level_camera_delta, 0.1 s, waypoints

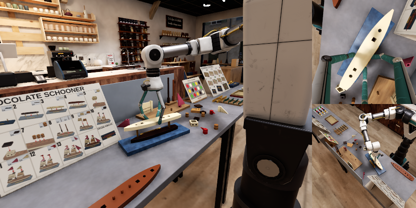R -15 290 683, 0 100 0, -55 0 83, 52, tips 0 -38 199, 24 18 198, -24 18 198. Base. Camera 386, -1 30 95, 100 3 0

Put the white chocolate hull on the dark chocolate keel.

R500503500499501500485t500514498i494492498m506493498 B500499500
